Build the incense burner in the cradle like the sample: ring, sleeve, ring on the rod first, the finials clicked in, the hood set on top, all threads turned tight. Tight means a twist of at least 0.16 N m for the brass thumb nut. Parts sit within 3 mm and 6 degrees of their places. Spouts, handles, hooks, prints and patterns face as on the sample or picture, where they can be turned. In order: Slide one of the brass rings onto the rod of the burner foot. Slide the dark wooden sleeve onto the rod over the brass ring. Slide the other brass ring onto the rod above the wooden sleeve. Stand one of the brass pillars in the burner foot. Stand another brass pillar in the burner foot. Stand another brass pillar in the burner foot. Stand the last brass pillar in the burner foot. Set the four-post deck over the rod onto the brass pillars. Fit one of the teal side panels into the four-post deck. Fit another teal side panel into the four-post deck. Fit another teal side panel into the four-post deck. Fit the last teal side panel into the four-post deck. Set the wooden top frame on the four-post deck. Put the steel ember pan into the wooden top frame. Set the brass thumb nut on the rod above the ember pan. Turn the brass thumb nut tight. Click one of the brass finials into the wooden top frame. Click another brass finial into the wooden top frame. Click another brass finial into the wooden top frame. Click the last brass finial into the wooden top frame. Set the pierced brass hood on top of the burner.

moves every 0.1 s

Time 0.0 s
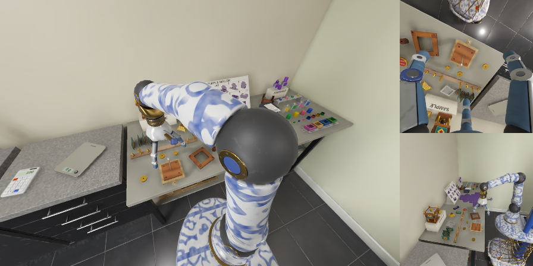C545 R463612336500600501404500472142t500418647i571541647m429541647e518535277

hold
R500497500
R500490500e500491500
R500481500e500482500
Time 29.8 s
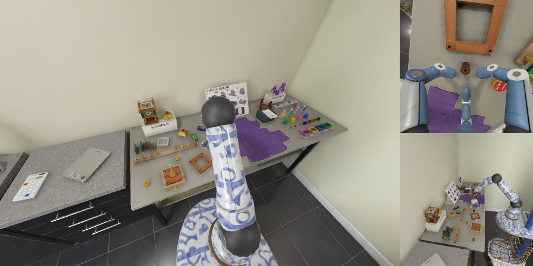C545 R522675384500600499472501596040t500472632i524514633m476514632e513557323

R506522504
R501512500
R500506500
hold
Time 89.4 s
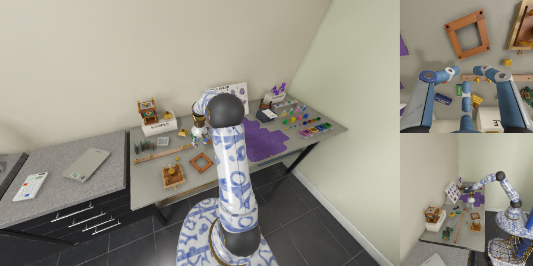C545 R500657385500600500402500521030t500477647i520512646m480511647e516551317

R525500519500536499500
R525500520501537500500
R526500520501537500500
R527499520500537500500
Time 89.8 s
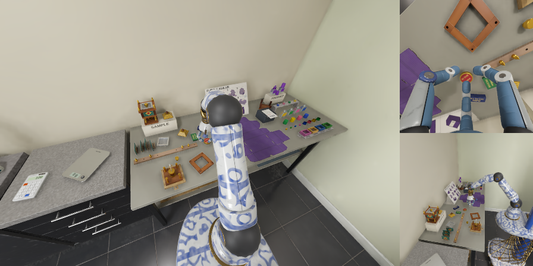C545 R511657394500600500427500568030t500477647i520512646m480511647e516555321

R528500521500537500500
R529500522500536500500e500514514
R532500524500536500500
R536500528501536500500
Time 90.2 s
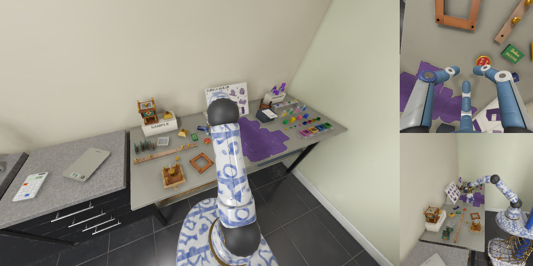C545 R524657404500600500471500596030t500477647i520512646m480511647e517561328

R543500533501535500500
R547499536500532500500
R548500537500526500500
R546500535501519499500
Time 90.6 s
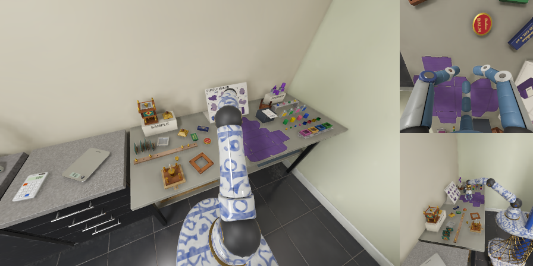C545 R543657418500600499514501599030t500477647i520512646m480511647e525575339

R535500526501512500500
R524500518501507500500
R512500509
hold
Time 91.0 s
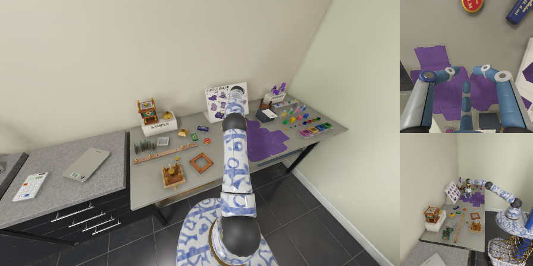C545 R552657425500600500523500597030t500477647i520512646m480511647e533588345

hold
hold
hold
B501496500
B502490501
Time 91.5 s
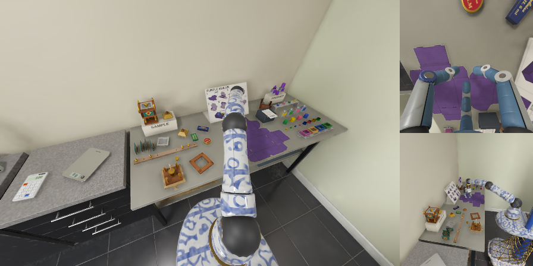C545 R552657425500600500522500597030t500477647i520512646m480511647e534587346

B504483502
R501500501 B505476502
B507469502
B508462503
